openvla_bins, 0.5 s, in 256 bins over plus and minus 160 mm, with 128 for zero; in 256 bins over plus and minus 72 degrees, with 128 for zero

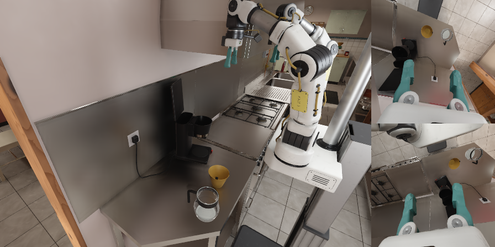R 433 -315 892, -1 87 49, -58 39 -72, 72. L 183 -247 747, -3 87 49, -51 40 -76, 72. Camera 900, 1 -87 -49

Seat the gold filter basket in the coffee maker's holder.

128 128 128 128 128 128 255 89 173 127 129 76 127 241
